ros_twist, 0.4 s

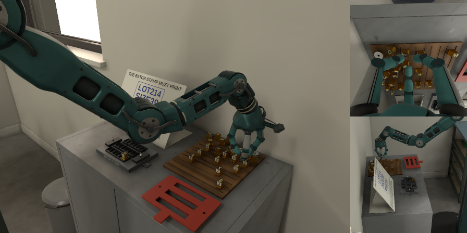R 643 -54 966, -2 0 -100, -96 28 2, 23, tips 0 -20 153, 17 10 153, -17 10 152. Base. Camera 89 -520 1426, 49 76 -43, 84 -54 0

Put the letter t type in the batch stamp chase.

twist: {linear: {x: 0.020, y: -0.018, z: -0.029}, angular: {x: 0.00, y: -0.01, z: 0.00}}
gripper: {position: 0.023}
thumb: {thumb_x: 0.000, thumb_y: 0.000, thumb_z: 0.000}
index: {index_x: 0.000, index_y: 0.000, index_z: 0.000}
middle: {middle_x: 0.000, middle_y: 0.000, middle_z: 0.000}
cmd_vel: {linear: {x: 0.000, y: 0.000}, angular: {z: 0.000}}
